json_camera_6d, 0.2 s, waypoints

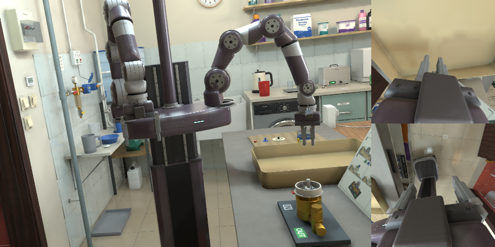R -142 52 1147, 11 97 20, -97 14 -17, 94. L 499 75 1404, 11 98 18, 89 -2 -45, 22. Base. Camera 1394, -11 -97 -20
{"right": {"position": [-0.142, 0.052, 1.147], "rotation": [0.198, 0.175, -0.965, -0.974, 0.145, -0.174], "gripper": 0.094}, "left": {"position": [0.499, 0.075, 1.404], "rotation": [0.434, -0.210, 0.876, 0.894, -0.017, -0.447], "gripper": 0.022}, "base": [0.000, 0.000, 0.000]}

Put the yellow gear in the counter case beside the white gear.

{"right": {"position": [-0.142, 0.053, 1.147], "rotation": [0.198, 0.173, -0.965, -0.974, 0.144, -0.174], "gripper": 0.094}, "left": {"position": [0.515, 0.067, 1.470], "rotation": [0.247, -0.215, 0.945, 0.962, -0.059, -0.265], "gripper": 0.022}, "base": [0.000, 0.000, 0.000]}
